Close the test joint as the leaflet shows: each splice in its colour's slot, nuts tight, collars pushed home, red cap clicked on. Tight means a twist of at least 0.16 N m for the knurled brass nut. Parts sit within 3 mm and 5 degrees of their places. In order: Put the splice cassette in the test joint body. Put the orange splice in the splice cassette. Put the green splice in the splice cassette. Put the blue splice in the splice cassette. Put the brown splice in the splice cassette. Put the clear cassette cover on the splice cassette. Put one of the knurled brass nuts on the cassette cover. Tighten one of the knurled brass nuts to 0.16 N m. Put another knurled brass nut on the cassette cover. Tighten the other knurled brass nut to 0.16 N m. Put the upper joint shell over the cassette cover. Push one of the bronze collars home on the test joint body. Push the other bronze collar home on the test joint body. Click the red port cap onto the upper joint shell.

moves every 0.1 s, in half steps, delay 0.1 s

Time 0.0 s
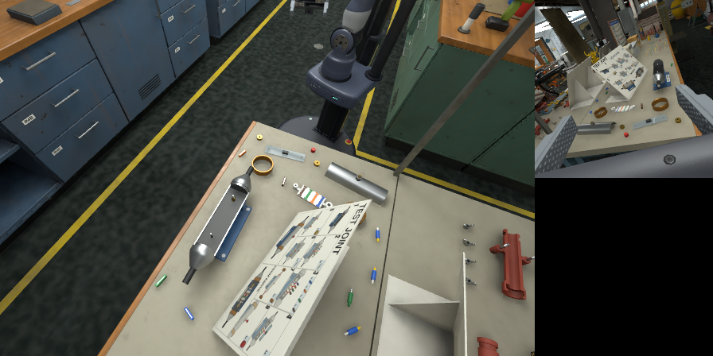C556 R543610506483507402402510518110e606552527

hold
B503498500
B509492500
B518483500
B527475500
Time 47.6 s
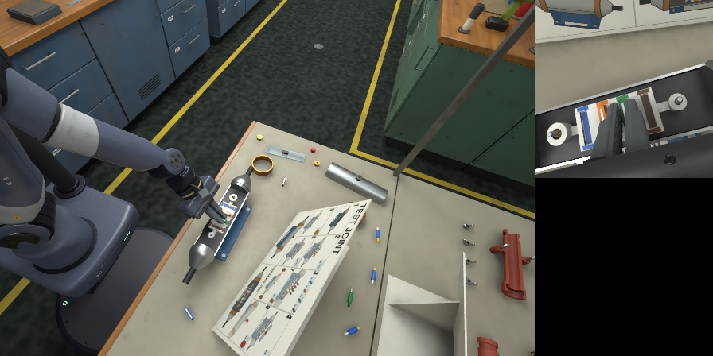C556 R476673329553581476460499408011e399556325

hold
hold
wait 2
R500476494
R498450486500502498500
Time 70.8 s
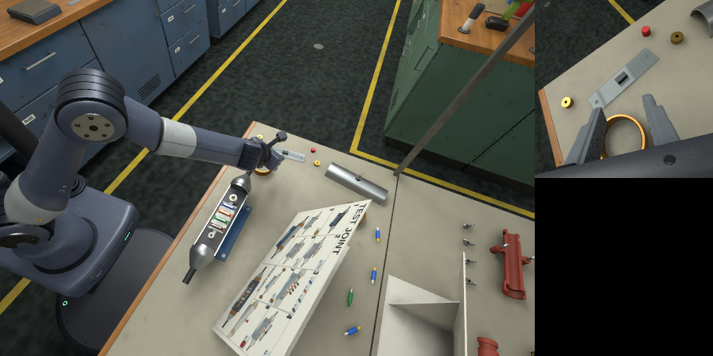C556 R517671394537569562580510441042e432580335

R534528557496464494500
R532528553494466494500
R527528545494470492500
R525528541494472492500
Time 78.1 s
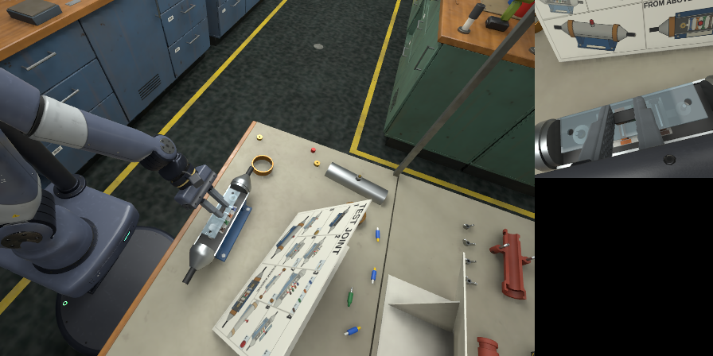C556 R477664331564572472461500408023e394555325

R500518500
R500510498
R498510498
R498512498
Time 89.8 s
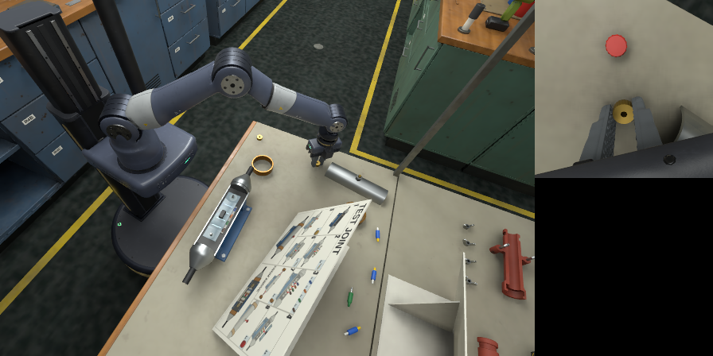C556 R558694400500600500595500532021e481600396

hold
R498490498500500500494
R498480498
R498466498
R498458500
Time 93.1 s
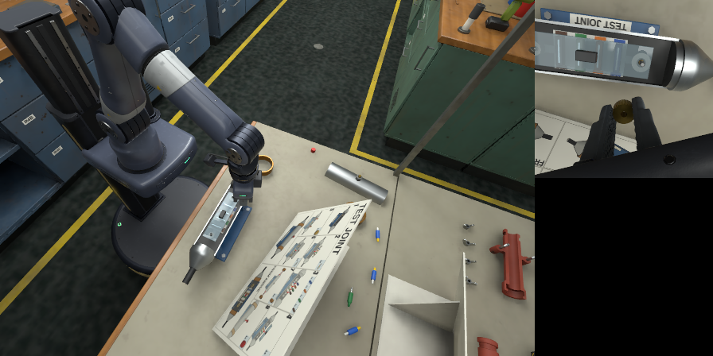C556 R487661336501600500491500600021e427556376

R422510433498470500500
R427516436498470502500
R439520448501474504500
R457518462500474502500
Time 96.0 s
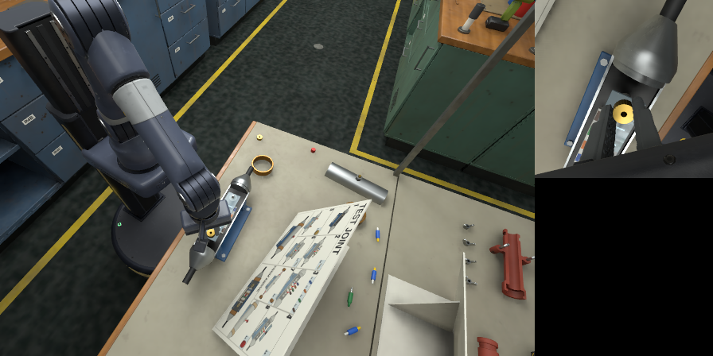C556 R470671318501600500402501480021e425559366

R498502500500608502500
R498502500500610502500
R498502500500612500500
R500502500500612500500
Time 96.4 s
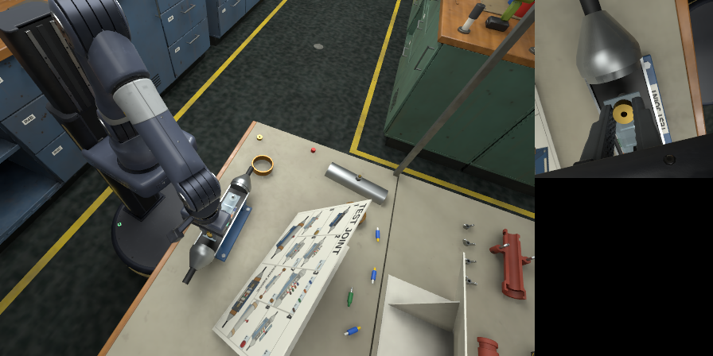C556 R470671318500600500418500558021e426559366

R500502500500614500500
R500502500500614500500
R500502500500612500500
R500502500500610500500
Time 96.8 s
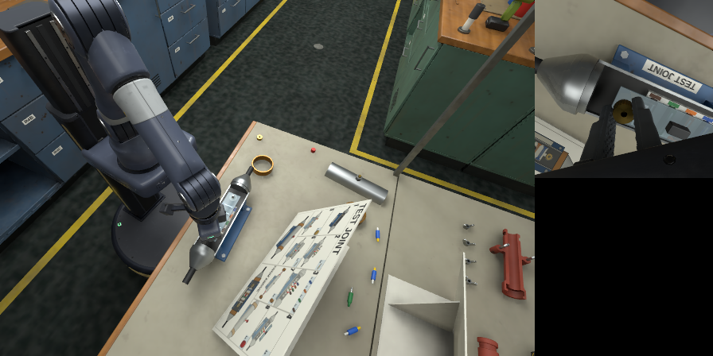C556 R470671318500600500489500599021e426559366

R500502500500612500500
R500502500500612500500
R500502500500614500500
R500502500500612500500
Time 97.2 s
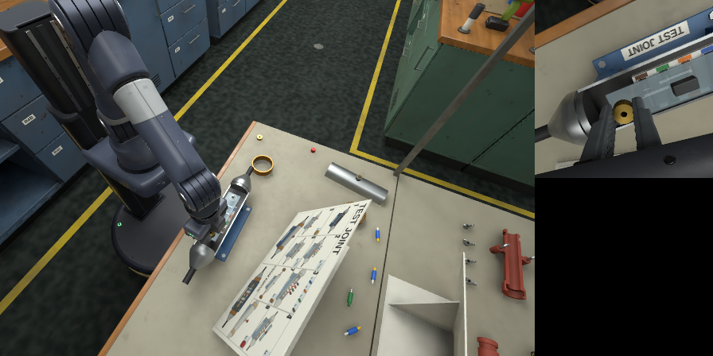C556 R470671318500600500566500575021e426559366

R500502500500612500500
R500502500500612500500
R500502500500612500500
R500502500500612500500
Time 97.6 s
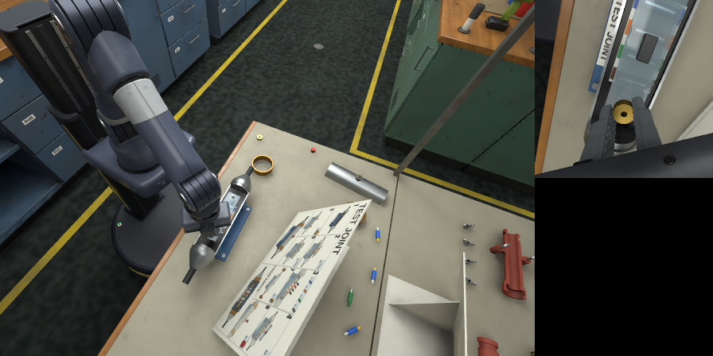C556 R470671318500600500600500501021e426559366

R500502500500612500500
R500502500500612500500
R498502500500612500500
R498502500500612500500
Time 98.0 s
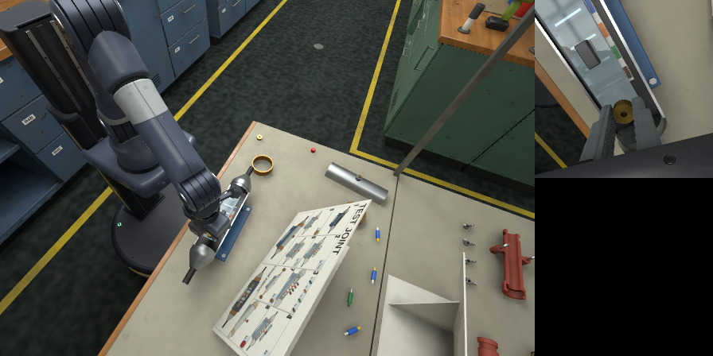C556 R470671318500600500568500427021e426559366

R498502500500612500500
R498502500500614500500
R498502500500612500500
R498502500500604500500
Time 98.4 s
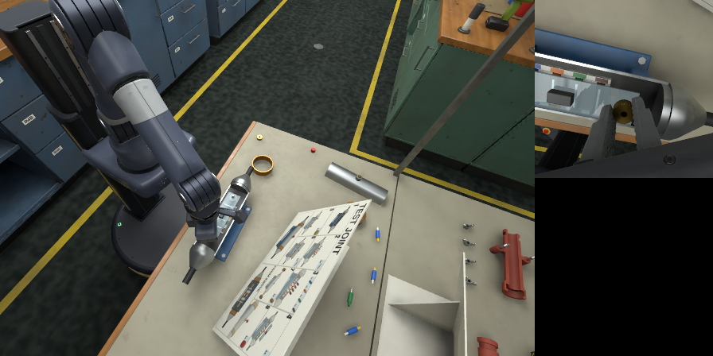C556 R470671318500600500492500400021e426559366

R498502500500566500500
R498502500500524500500
hold
hold
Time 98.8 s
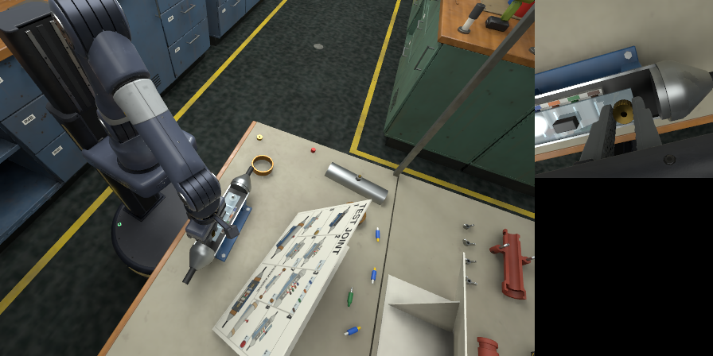C556 R470671318500600500463500407021e426559366

R498502500500502500510
R498502500500502500507
hold
hold
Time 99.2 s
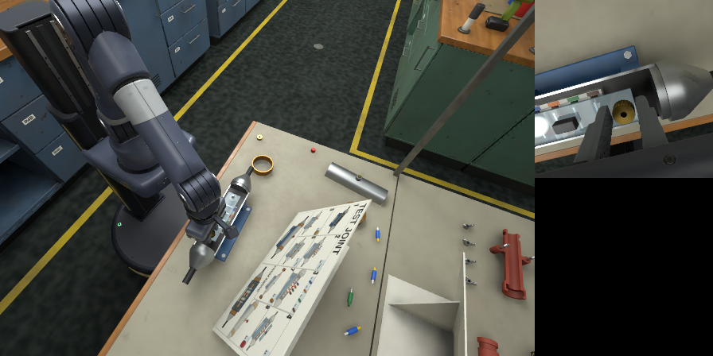C556 R470671318500600500462500407028e426559366

R500500500500492500500
R500500500500452500500
R500498500500412500500
R498498500500394500500
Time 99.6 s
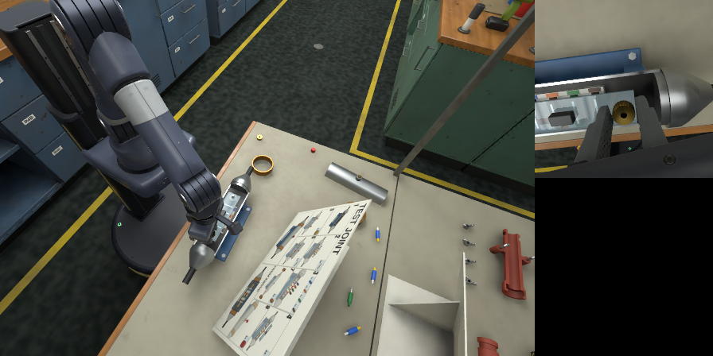C556 R470671318500600500496500400028e426559365

R498498500500390500500
R498498500500388500500
R500498500500388500500
R500500500502390500500
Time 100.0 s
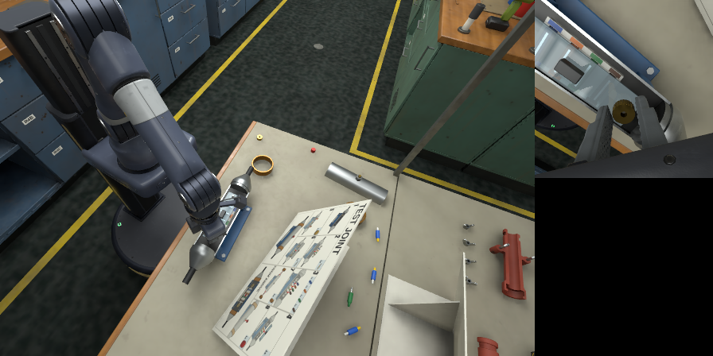C556 R470671318500600500571500430028e426559366

R498500500502388500500
R498500500500390500500
R498498500500390498500
R500498500500390498500
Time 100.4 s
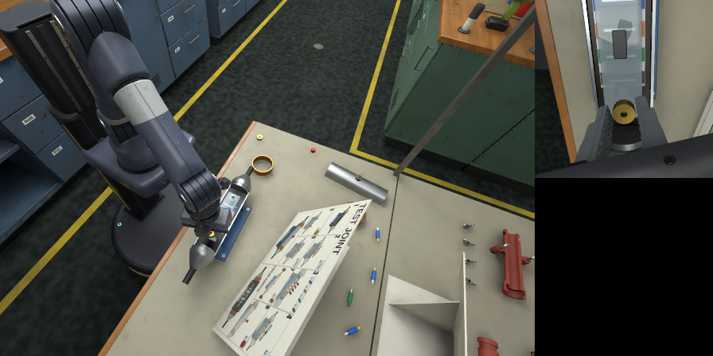C556 R470671318500600500600500506028e426559366

R498498500500390500500
R498500500500388500500
R500500500500388500500
R500500500500388500500
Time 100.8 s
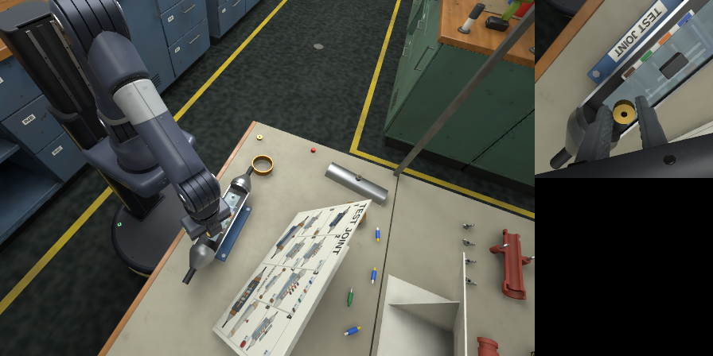C556 R470671318500600501563499578028e426559365

R498498500500388500500
R498498500500388500500
R498498500500390500500
R500500500500390498500
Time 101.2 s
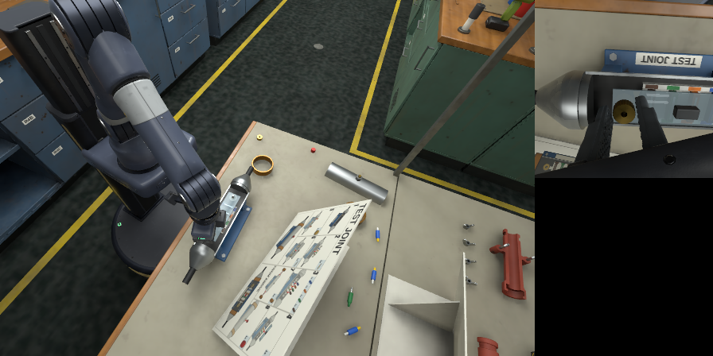C556 R470671318500600501484499599028e426559365

R500500500500390498500
R498498500500388500500
R498498500498390500500
R500498500500390500500
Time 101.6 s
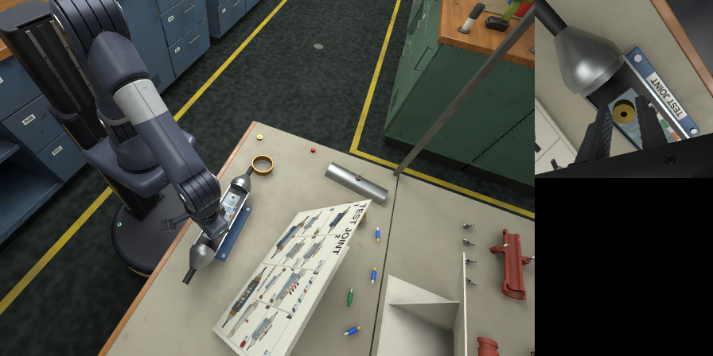C556 R470671318500600500416500554028e426559366

R500498500500390500500
R500500500500388498500
R498500500500398498500
R498500500500436500500
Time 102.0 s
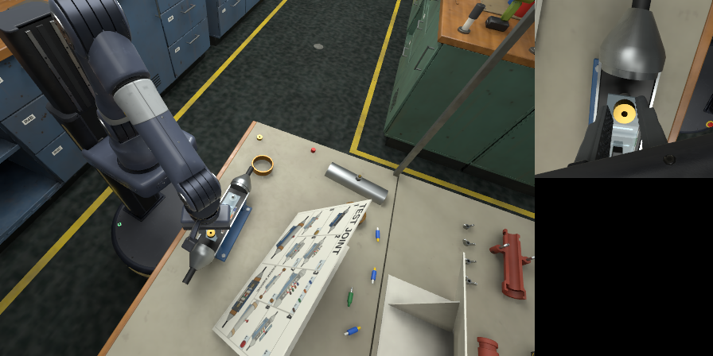C556 R470671318501600500403501477028e426559366

R498498500500476500500
hold
R498500500500500500486
hold
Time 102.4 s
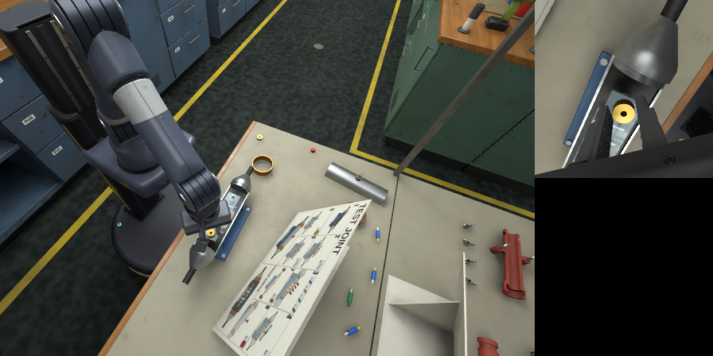C556 R470671318500600500406500466024e426559366

hold
hold
R498498500500508500500
R498498500500548500500
R500498500500588500490
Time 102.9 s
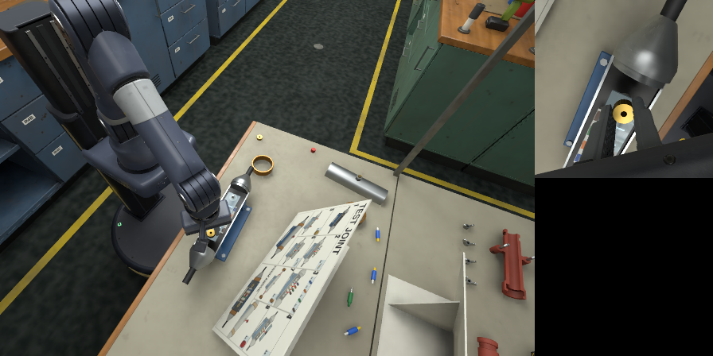C556 R470671318500600500404500473021e426559366

R500498500500608500500
R500498500500610500500
R498498500500610500500
R498498500500610500500
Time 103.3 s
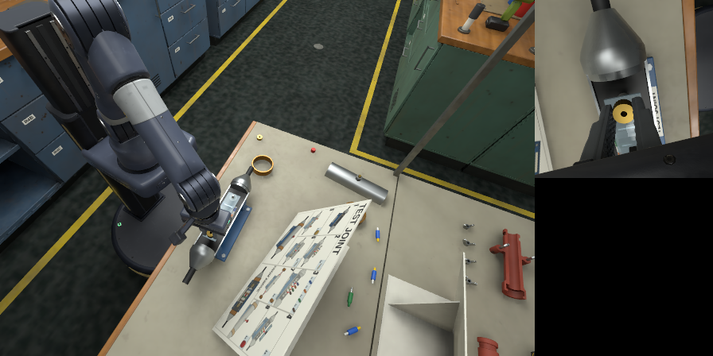C556 R470671318500600500413500549021e426559366

R498498500500612500500
R498498500500612500500
R498498500500612500500
R498498500500612500500
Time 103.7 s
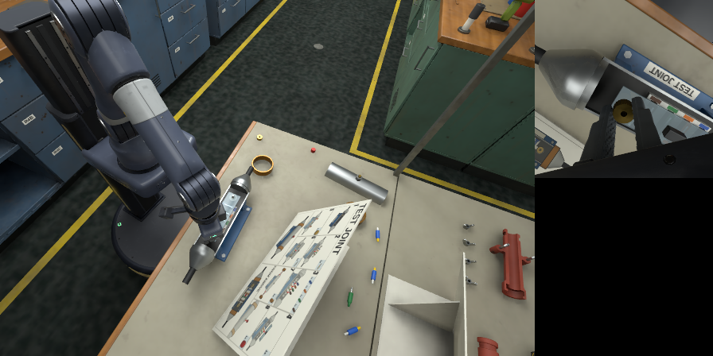C556 R470671318500600500479500598021e426559366

R498498500502610500500
R498498500502612500500
R500498500500612500500
R500498500500610500500
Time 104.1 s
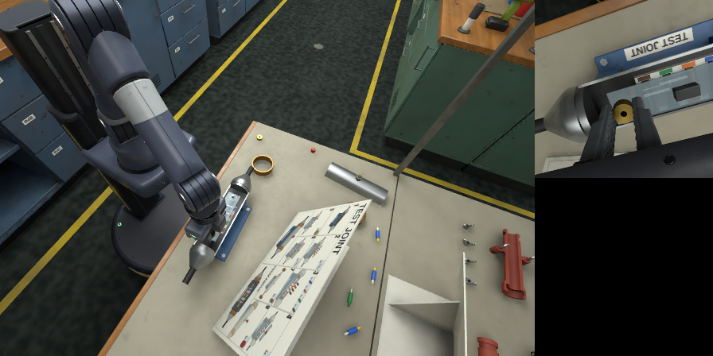C556 R470671318500600500559500581021e426559366

R500498500500610500500
R498498500500612500500
R498498500500612500500
R498498500500610500500
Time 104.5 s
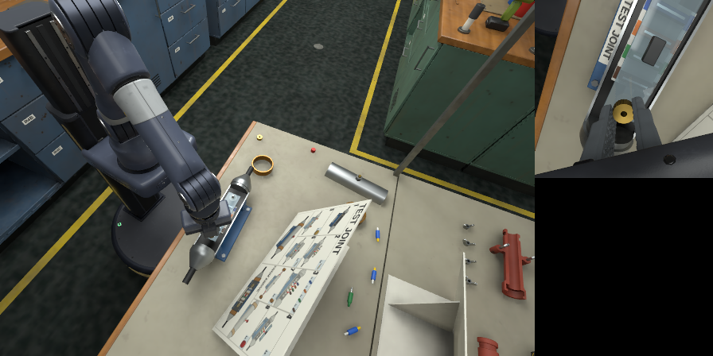C556 R470671318500600500599500511021e426559366

R498498500500610500500
R500498500500610500500
R500498500500612500500
R500498500500612500500
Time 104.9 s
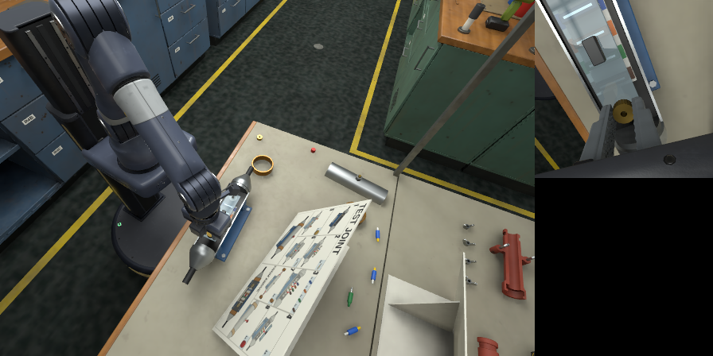C556 R470671318500600500575500434021e426559366

R498498500500612500500
R498498500500612500500
R498498500500612500500
R500498500500604500500
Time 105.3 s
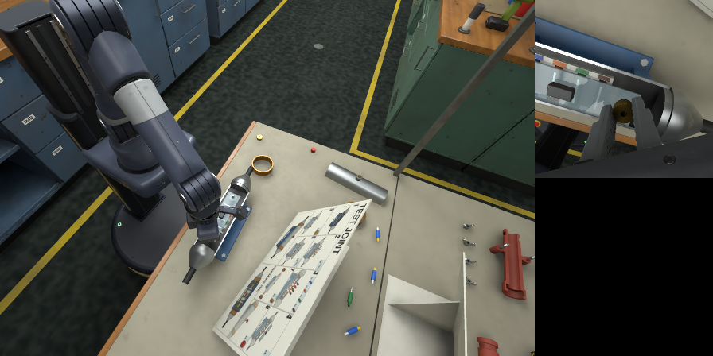C556 R470671318500600500501500400021e426559366

R500498500500564500500
hold
hold
hold
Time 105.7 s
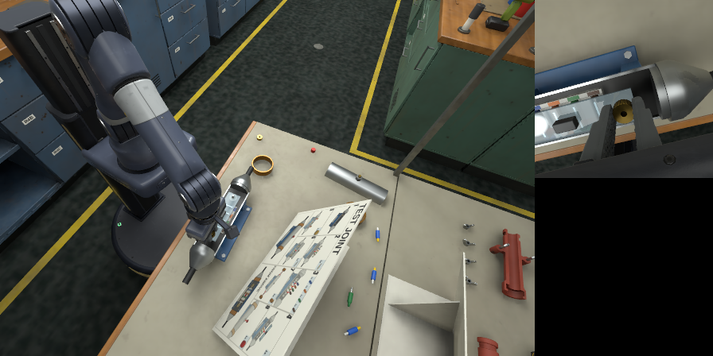C556 R470671318500600500463500407021e426559366

R498498500500500498510
R498498500500500498507
R498498500500500500500
R500500500
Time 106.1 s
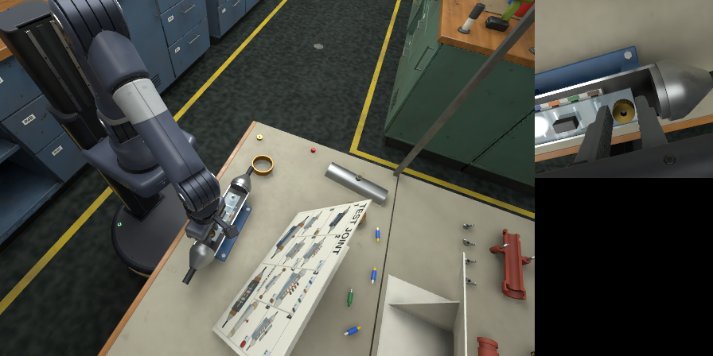C556 R470671318501600500463500407028e425559366

R500500500500476500500
R498500500500432500500
R498500500500400500500
R498500500500390500500
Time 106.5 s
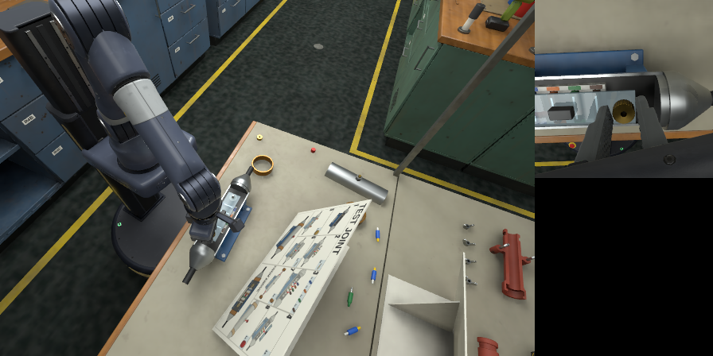C556 R470671318500600500505500400028e426559366

R498498500500388500500
R498498500500388500500
R500498500500388500500
R500500500500388500500
